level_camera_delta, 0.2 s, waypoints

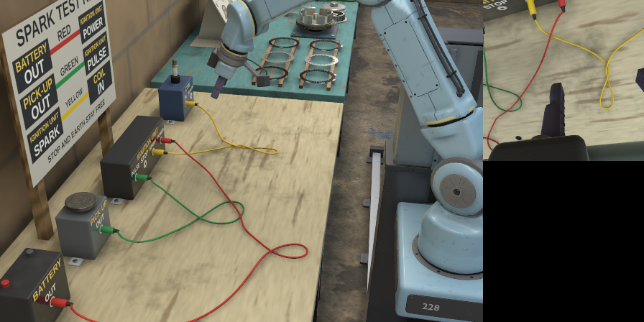R -62 577 1324, -38 92 7, 20 0 98, 72. Base. Camera 1619, 0 50 87, 100 1 0

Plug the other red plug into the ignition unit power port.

done
